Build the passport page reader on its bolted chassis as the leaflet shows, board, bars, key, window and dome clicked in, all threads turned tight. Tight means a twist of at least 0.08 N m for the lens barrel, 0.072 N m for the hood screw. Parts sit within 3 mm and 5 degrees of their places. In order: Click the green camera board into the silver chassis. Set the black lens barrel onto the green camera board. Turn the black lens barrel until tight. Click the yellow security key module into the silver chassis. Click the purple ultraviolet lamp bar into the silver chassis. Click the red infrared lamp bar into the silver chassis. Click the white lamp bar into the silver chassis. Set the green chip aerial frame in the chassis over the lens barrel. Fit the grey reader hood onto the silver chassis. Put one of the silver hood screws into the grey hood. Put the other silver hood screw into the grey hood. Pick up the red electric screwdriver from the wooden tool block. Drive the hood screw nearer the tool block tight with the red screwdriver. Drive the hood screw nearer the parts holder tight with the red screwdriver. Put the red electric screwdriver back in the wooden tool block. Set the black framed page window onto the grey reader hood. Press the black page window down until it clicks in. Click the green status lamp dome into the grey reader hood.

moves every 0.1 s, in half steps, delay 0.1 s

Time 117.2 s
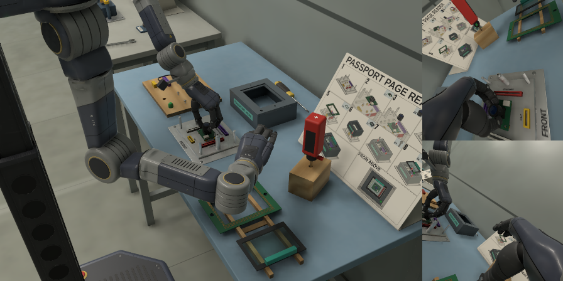C536 R517678475522574564524433570096t515488623i521606624m504606625r487607622l472604602e434660454 L483703547499600500412499547023t514473624i524435625m507435625r490457556l478458551e433597608

Lt500505500i500493500m500494500r500502504l501502502
Lr500501503l501503503
L499498502t501502500r500502506l500502505
Lr500500504
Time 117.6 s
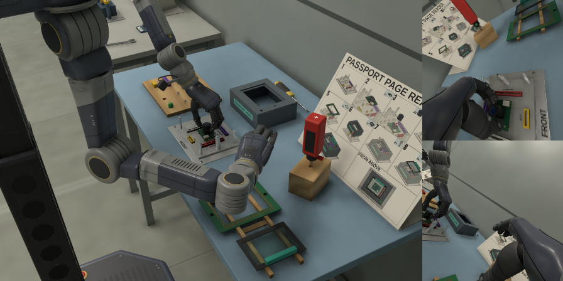C536 R517678475522574564524433570096t515488623i521606624m504606625r487607622l472604602e434660454 L483703547500600500412499547034t514478624i524429625m507429625r490459560l479461554e433597608

L499498502500496500500r500500504
L498500499500478500500r500500502l501500502
L498500499501456498500r500500502e485536505
L497500501501430498500r500500502l500500502
